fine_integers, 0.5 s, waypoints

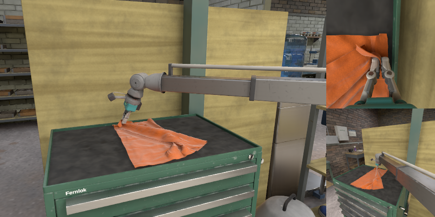R 997 679 986, 35 25 -90, 93 -17 31, 2. Camera 56 1113 1306, 80 -55 -25, -56 -83 0
99653,67925,98631,22769,19886,6726,163

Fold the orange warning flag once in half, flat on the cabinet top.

100338,67684,98707,22771,19885,6725,49
